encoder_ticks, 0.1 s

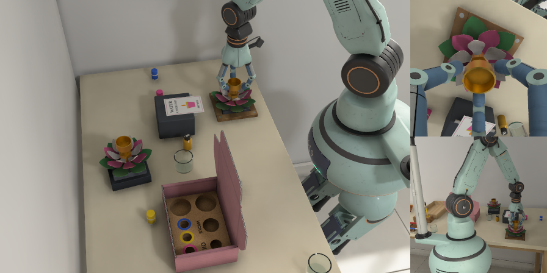R joints 46 21 128 11 26 -139, 246 -274 899, -1 0 -100, 12 99 0, 47, tips 0 -32 146, 28 16 147, -27 16 147. Torso joints 282. Base. Camera 573 826 1830, -15 -68 -72, -98 20 1
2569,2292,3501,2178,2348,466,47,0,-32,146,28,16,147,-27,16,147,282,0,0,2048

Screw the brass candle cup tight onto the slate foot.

2571,2293,3499,2183,2352,165,38,0,-28,146,24,13,147,-24,13,147,282,0,0,2048
